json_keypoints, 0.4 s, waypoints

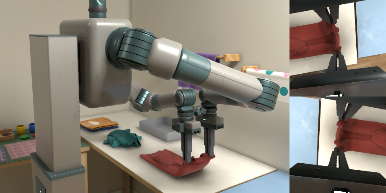R 521 -121 106, 0 -8 -100, 0 100 -8, 7. L 391 -121 106, 0 -8 -100, 0 -100 8, 7. Base. Camera -459 -1078 631, 54 82 -20, 83 -55 1
{"right": {"points": [521.2, -111.1, 225.2, 520.7, -134.0, 106.7, 520.7, -107.3, 104.5]}, "left": {"points": [391.0, -110.9, 226.0, 391.4, -134.3, 107.5, 391.5, -107.4, 105.3]}, "base": [0.0, 0.0, 0.000]}

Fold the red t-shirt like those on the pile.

{"right": {"points": [521.6, -65.8, 256.4, 521.3, -96.1, 139.6, 521.3, -72.3, 136.0]}, "left": {"points": [391.7, -65.8, 256.7, 392.0, -96.2, 140.0, 392.1, -72.5, 136.3]}, "base": [0.0, -0.1, 0.000]}
